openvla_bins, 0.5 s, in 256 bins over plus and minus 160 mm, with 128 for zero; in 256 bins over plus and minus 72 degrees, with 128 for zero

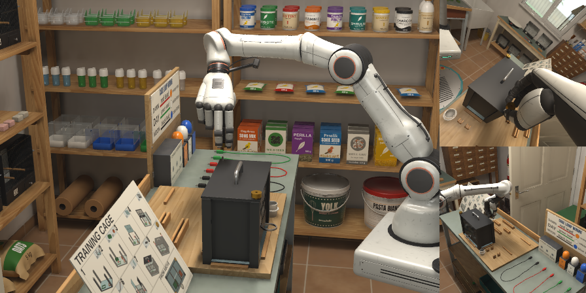R 14 -20 1937, 1 95 32, -6 32 -94, 14, tips 22 50 175, 34 84 178, 7 86 177, -15 61 80, -31 59 72. Base. Camera 889, -1 -95 -32

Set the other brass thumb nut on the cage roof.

125 144 129 128 123 126 1 128 128 128 128 127 127 128 128 128 128 128 128 128 128 128 128 128 128
